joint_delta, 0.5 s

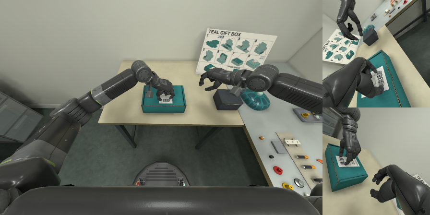R joints 88 72 -91 115 80 -28 7, 497 -222 168, 26 22 -94, 72 60 34, 20, tips 15 29 124, 24 65 126, 7 64 125, -10 40 66, -21 40 59. L joints 64 22 -63 93 71 -69 -21, 480 -24 90, 9 1 -100, -17 99 -1, 27, tips 15 -18 124, 15 -76 125, 6 -44 74, -10 -40 66, -22 -39 59. Torso joints 277. Base. Head 0 52. Camera 91 -1 557, 57 0 -82, 0 -100 0

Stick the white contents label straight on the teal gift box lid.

R500500500501499499502499t500500500i501499500m500500500r500500500l500500500 L527517525525526466523499t501500500i500499500m499500500r500500500l500500500 B500500500
